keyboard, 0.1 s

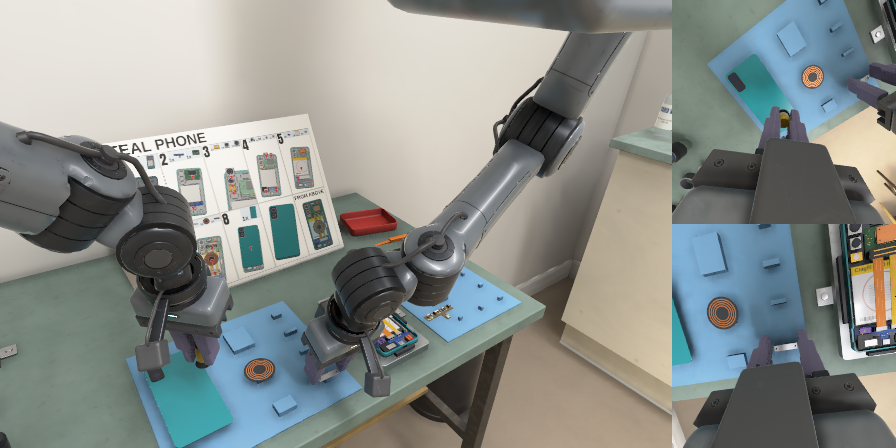R 5 499 492, -21 93 31, 83 0 56, 38. L -154 420 436, 5 96 26, 99 0 -17, 14. Base. Camera 521, 2 47 88, 100 -4 0

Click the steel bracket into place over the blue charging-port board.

R> x4 L> x14
